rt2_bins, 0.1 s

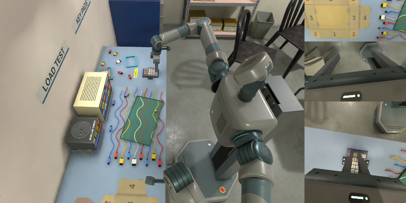R 385 -605 40, 0 0 -100, 14 99 0, 20. L 429 335 273, 0 0 -100, 0 -100 0, 128. Base. Camera 512 476 1119, -5 -58 -81, -100 10 -1

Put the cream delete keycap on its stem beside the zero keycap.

0 128 127 130 128 128 128 193 128 128 128 128 128 128 0 128 128 128
